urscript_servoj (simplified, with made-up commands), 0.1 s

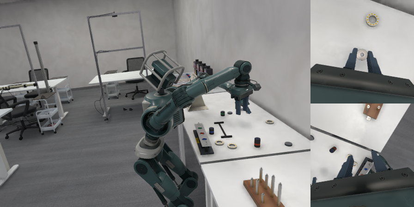R joints 137 31 -117 65 -54 106 65, 499 -245 328, 1 1 -100, -57 -82 -1, 49. L joints 115 50 -116 98 -104 71 73, 573 310 105, 46 20 -87, 39 -92 -1, 27. Torso joints 320. Base. Camera 439 -1316 747, -31 89 -32, 95 29 -11
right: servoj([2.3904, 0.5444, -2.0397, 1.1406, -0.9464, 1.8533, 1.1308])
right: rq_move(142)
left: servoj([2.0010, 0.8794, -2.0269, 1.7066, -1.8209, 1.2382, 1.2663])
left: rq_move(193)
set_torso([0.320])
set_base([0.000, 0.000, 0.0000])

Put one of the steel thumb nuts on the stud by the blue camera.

right: servoj([2.3910, 0.5436, -2.0395, 1.1393, -0.9464, 1.8540, 1.1304])
left: servoj([2.0461, 0.8399, -2.0337, 1.8344, -1.8002, 1.2636, 1.3671])
left: rq_move(255)
